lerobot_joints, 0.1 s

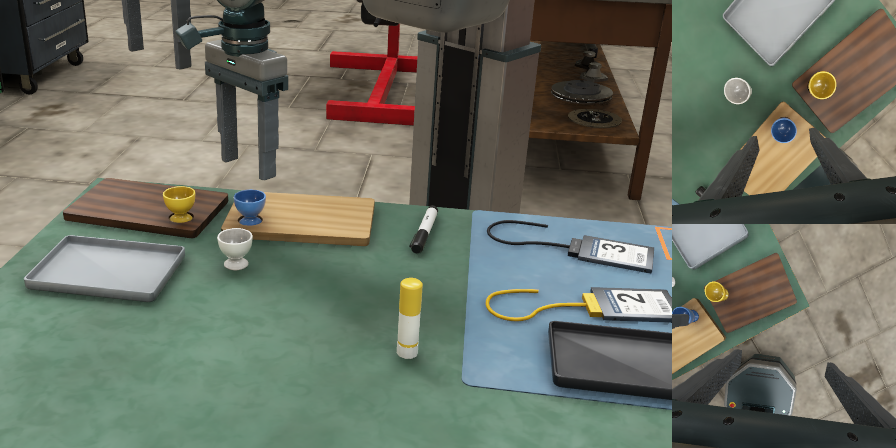R joints 103 27 -98 100 -79 86 -109, 600 -100 212, 0 0 -100, 0 -100 0, 128. L joints 100 32 -109 98 96 -74 63, 629 164 110, 1 0 -100, 0 -100 0, 77. Torso joints 688. Camera 1321 1068 580, -62 -64 -45, -72 69 1
{"right_j1.pos": 103.4, "right_j2.pos": 27.4, "right_j3.pos": -98.2, "right_j4.pos": 99.7, "right_j5.pos": -78.8, "right_j6.pos": 86.1, "right_j7.pos": -108.9, "right_grip.pos": 100, "left_j1.pos": 99.6, "left_j2.pos": 32.1, "left_j3.pos": -109.4, "left_j4.pos": 97.6, "left_j5.pos": 95.9, "left_j6.pos": -74.4, "left_j7.pos": 63.3, "left_grip.pos": 61, "t1.pos": 688.0}

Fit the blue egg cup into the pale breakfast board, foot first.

{"right_j1.pos": 103.3, "right_j2.pos": 27.4, "right_j3.pos": -98.2, "right_j4.pos": 99.7, "right_j5.pos": -78.9, "right_j6.pos": 86.1, "right_j7.pos": -108.9, "right_grip.pos": 100, "left_j1.pos": 102.8, "left_j2.pos": 32.4, "left_j3.pos": -107.5, "left_j4.pos": 97.6, "left_j5.pos": 99.2, "left_j6.pos": -78.0, "left_j7.pos": 62.5, "left_grip.pos": 61, "t1.pos": 688.2}
